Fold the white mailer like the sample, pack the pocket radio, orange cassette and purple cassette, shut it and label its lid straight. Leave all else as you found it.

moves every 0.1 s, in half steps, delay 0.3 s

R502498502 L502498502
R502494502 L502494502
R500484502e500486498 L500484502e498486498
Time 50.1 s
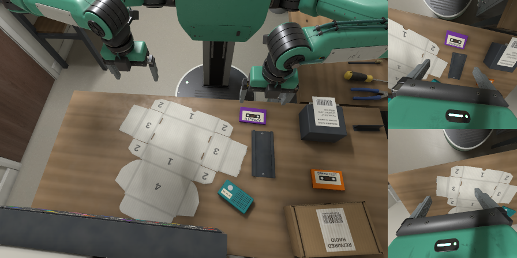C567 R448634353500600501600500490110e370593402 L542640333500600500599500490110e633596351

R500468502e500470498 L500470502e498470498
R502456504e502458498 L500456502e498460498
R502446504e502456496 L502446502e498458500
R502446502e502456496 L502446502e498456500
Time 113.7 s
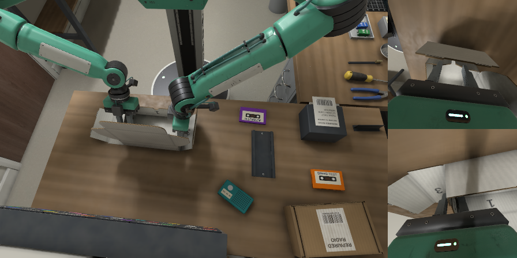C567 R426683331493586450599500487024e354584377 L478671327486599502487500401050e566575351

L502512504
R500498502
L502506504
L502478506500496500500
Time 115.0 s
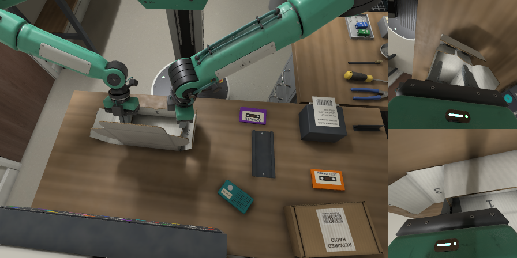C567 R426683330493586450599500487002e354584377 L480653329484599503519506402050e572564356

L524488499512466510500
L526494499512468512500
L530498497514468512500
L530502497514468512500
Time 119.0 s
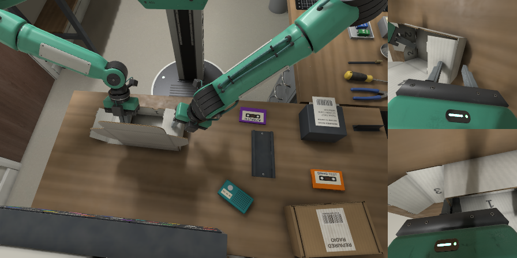C567 R426683330493586450599500487002e353584377 L478670327456590505589544488050e576572355

L492502502498500486503e470498489
L484504502495500470500e439488479
L484504502495500462500e425486478
L490506502495500462500e428490480
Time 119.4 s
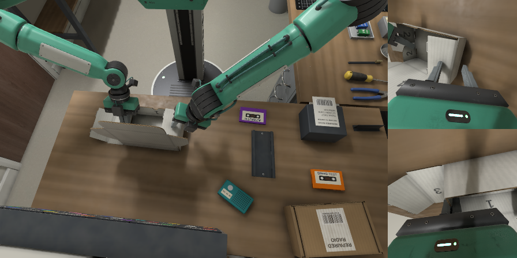C567 R426683331493586450599500487002e353585377 L478670327460591505591541488051e574571355

L500506502495500464500e436488486
L504506502493500468492e442494487
L496512500481500476500e458510489
L488518498468500485490e468520489
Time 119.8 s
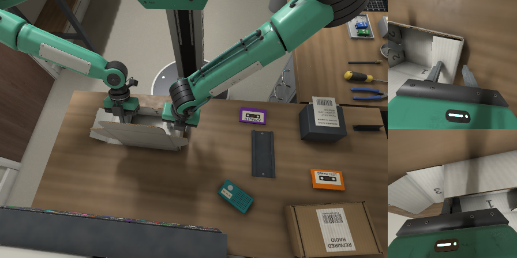C567 R426683330493586450599500487002e354584376 L476671327485599502598515487053e559568351

L492520494462498495500e484522492
L500518488460500503496e502530494
L506516482460500505500e508528496
L506516480460500505497e506538494
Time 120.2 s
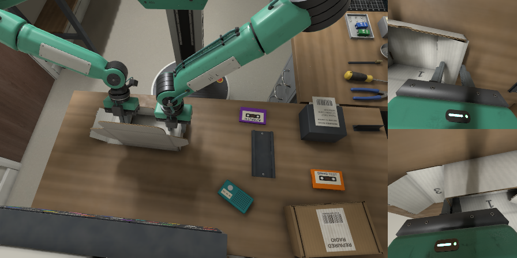C567 R426683330493586450599500487002e354584376 L474674326497598482599500486039e553569349

L504516480460500505500
L502512480460500507500
L500512482460500507500e510562494
L500512486464500505500e510568494
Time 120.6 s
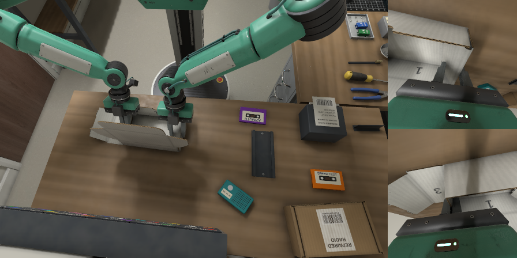C567 R426683330493586450599500486002e354584376 L474678321494589455599500486033e555576348

L502508492478500503500e508548498
L504502498490500500483e504520500
L508498500e506506502
Re504494498 L512492500498500500500e510498502
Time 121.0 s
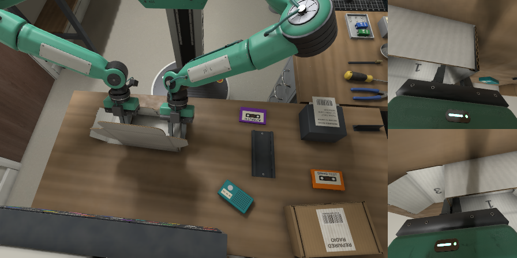C567 R426683330493586450599500486002e354584376 L474680318490575435599501486033e556586347

Le500496500
L508500500
hold
L504500500500498496490
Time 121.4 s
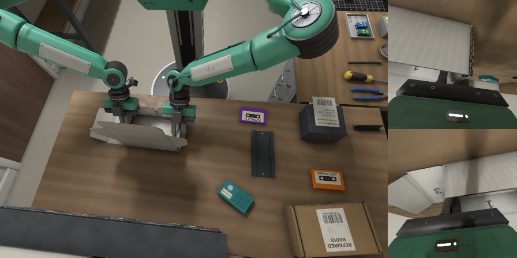C567 R426683330494586450599500487002e354584376 L475679318489574434599502485019e558586348

hold
hold
hold
L502496498500500496494
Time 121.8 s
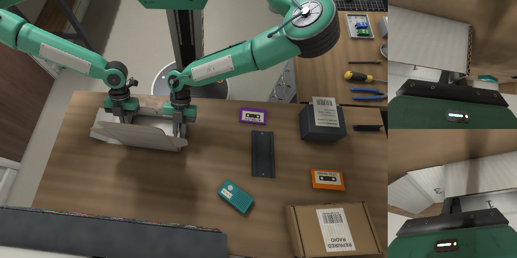C567 R426683330493586450599500486002e354584376 L476679318489574434599501486012e558586348

L504494494500502492500
hold
hold
R500498502500498502500 L502500500500498498497
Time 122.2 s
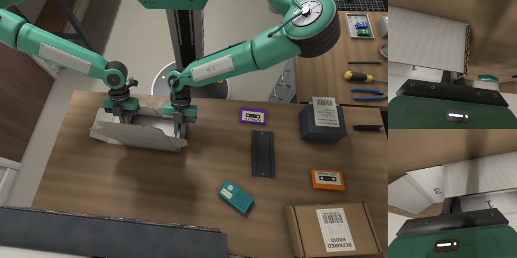C567 R426683330493587450599500486003e354584376 L476679317490574434599499484009e558585348

L502500500500498498497
L502498500500498498497
L502500500
L504508500
L506520500498498496500
R502498504 L510524500498498490509
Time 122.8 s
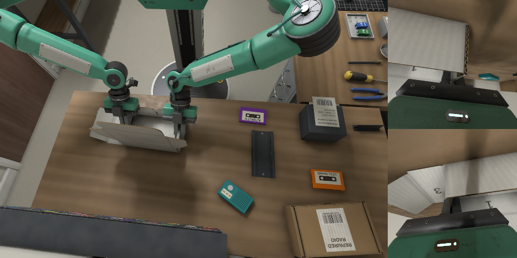C567 R426683330493587450599500486002e354584376 L476679317491574434599498484009e558585348

L512532500498498484500e480528494
L514536498498496482506e486542494
L516536498498496484500e486540494
L516538498498496486500e482528494
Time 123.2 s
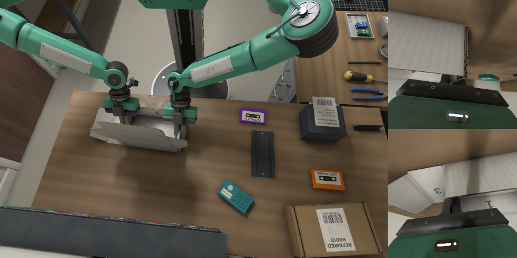C567 R426683330492586450599501486003e355584376 L476681317493574433598495483012e557588347

L516538498498496486500e480522494
hold
hold
hold
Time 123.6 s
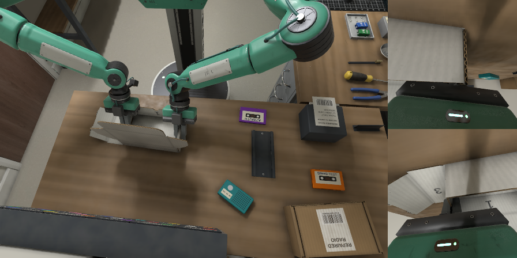C567 R426683330492586450599501486003e355584376 L477682317495574433598491482013e557590347

L516536498498494490516
hold
hold
hold
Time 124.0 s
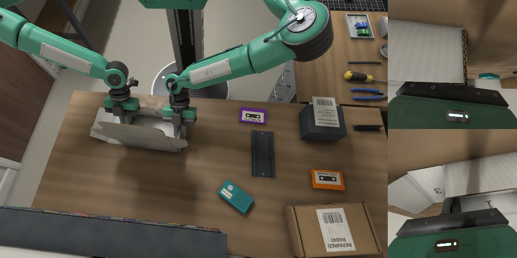C567 R426683330492586450599501486002e355584376 L477682317495574433598490482016e557590347

R500498502500498498521
hold
hold
hold
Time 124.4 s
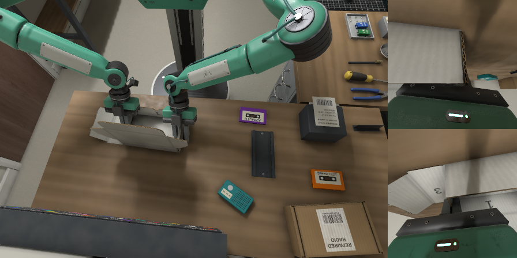C567 R426683331492586450599501486011e355584376 L478683318499577436598487483028e556590347

R504496510500502500500
R505492532498506500500
R505492536498506500477 L508528494
R504496520
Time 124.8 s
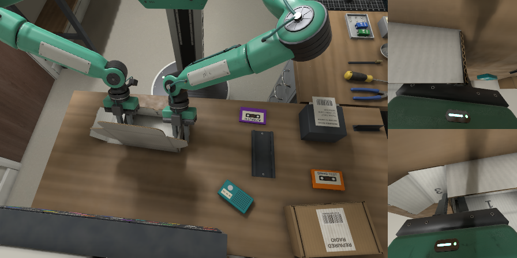C567 R426683332493586450599500486023e354584376 L478683318499577436598487483028e556590347

hold
hold
R498502498504500500500
R498502498508500500500
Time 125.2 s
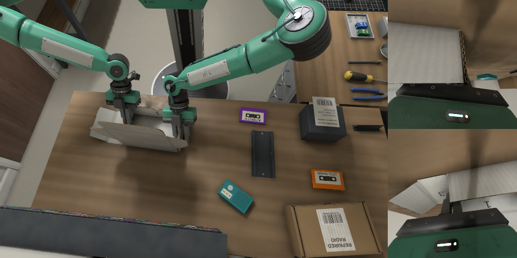C567 R427682337491586450599500483003e354584376 L478683318499577436598487483028e556590347

R500504498510500498500
R500506498512498498500
R500504498510498498500
R500504498
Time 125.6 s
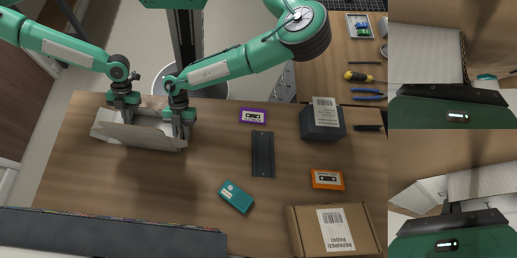C567 R427682336492588453599500483002e354584376 L478683318500577436598487484028e555590347

R500504498508500498522
hold
R500502498
hold
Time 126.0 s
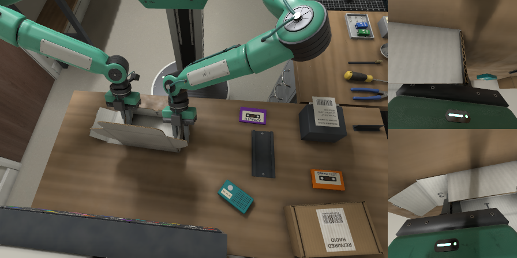C567 R427683336492589455599500484015e354584377 L478683318500577436598487484028e555590347

R500484496504500500500 L506520496488500504500
R500458490510500500500 L500506500490500508500
R496434486516500498500 L498492502492500514500
R488418486520500496500 L494480504492500520500
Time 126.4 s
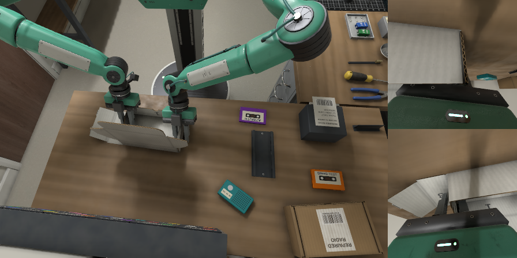C567 R426682336493590458599500484024e353582377 L478683317499577436598488484028e556590347

R468430495524498491500 L494476506492500518500
R442460509526498485500e449478551 L494484506496500510500
R420488518528498483476e433504562 L496494502498500504472
R414502520528498481500e433522564
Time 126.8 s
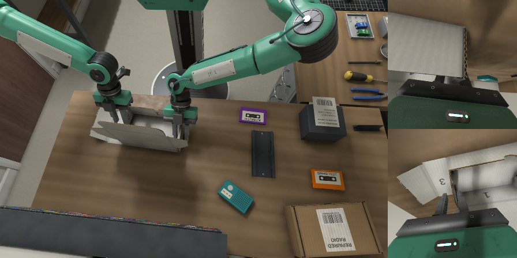C567 R423667333496596471599499484024e349572383 L477680318491575434599499484028e561591348

R412512520526498481500e437534563
R414518520520498482500e445536561
R422534518514498480500e451540559
R434552514503498476500e459550553
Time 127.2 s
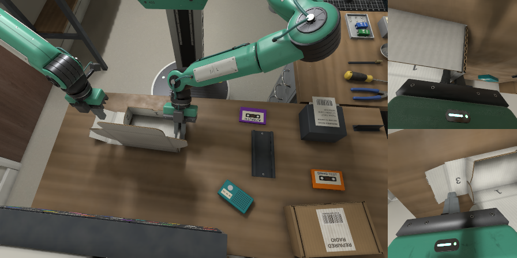C567 R405666336510599491598489484000e334575397 L476679318489574434599500484009e562591348

R456558509497498478500
R480554504496500482500
R500540502498500486500
R504522500498500492500
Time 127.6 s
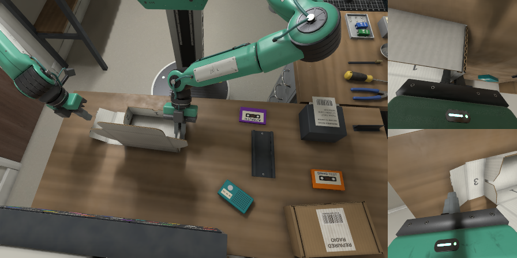C567 R391676339527596496595473485000e325584409 L476679318489574434599500484009e562591348

hold
R502502502
R502500502500500500500
hold
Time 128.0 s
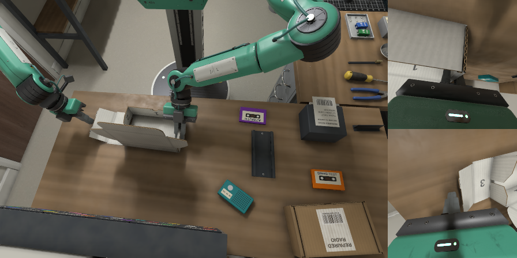C567 R390682339533594494593466485000e324589411 L476679318489574434599500484009e562591348

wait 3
R504496502 L506504500
hold
hold
R502500502
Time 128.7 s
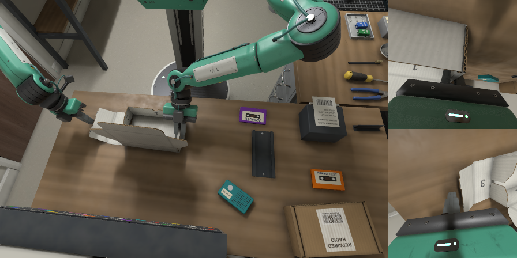C567 R391682339533594494593466485000e324589411 L476679318489574434599500484009e562591348

hold
R502498502
R512498498
R524498491500498498500
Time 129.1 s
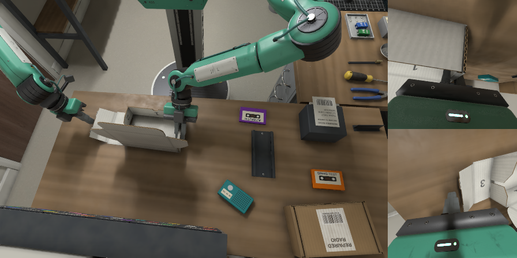C567 R391682339533594494593466485000e324589410 L476679318489574434599501484009e563591348

R534494489
R540490491
R544496495502500512500e533480449
R544510495505500528500
